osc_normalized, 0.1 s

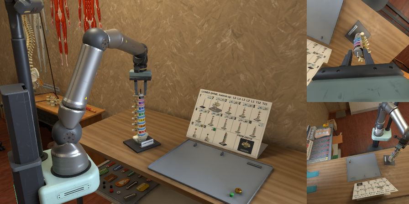R 485 190 308, -1 0 -100, -81 58 1, 35. Base. Camera -198 -1058 754, 49 81 -33, 85 -52 -1

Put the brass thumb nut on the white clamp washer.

[0.000, 0.000, 0.022, 0.000, 0.000, 0.000, 0.37, 0.000, 0.000, 0.000]
